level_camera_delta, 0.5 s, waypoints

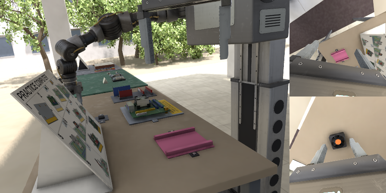R -376 290 982, 0 100 0, 35 0 94, 69. L 61 30 346, 0 100 0, -92 0 40, 110. Base. Camera 334, -3 26 96, 99 11 0

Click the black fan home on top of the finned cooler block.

R501524500500498500500 L500500500 B500500500
